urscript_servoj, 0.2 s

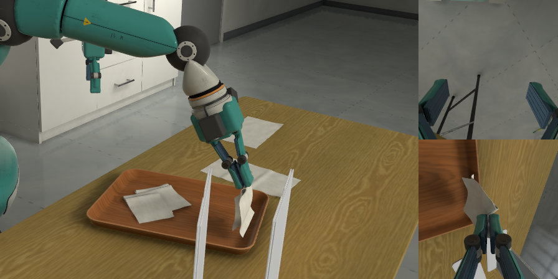R joints 22 28 67 -26 51 105, 597 -519 853, 40 -24 -88, 76 -45 47, 2. L joints -17 17 112 -22 59 30, 420 150 800, 0 0 -100, 0 100 0, 96. Torso joints 328. Camera 267 -1329 1280, 29 88 -38, 96 -28 7
servoj([0.3795, 0.4921, 1.1607, -0.4573, 0.8896, 1.8285]) # right
rq_move(249) # right
servoj([-0.2907, 0.2944, 1.9549, -0.3914, 1.0321, 0.5175]) # left
rq_move(0) # left
set_torso([0.328])

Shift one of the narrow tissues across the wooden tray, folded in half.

servoj([0.3541, 0.5045, 1.1719, -0.5472, 0.8933, 1.9145]) # right
rq_move(242) # right
servoj([-0.2893, 0.2953, 1.9539, -0.3910, 1.0321, 0.5159]) # left
